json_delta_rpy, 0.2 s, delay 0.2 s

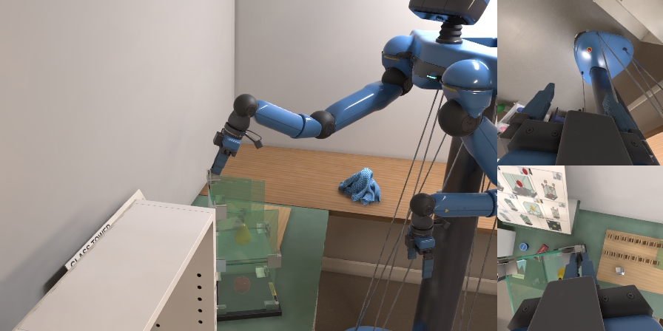R 764 45 430, 41 1 -91, 2 -100 0, 11. L 118 216 137, -12 0 -99, 0 -100 0, 94. Base. Camera 860 1452 1060, -13 -91 -40, -99 13 2

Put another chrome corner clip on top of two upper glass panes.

{"right": {"position": {"x": 0.4, "y": 0.2, "z": -4.3}, "grip": 0.00}}
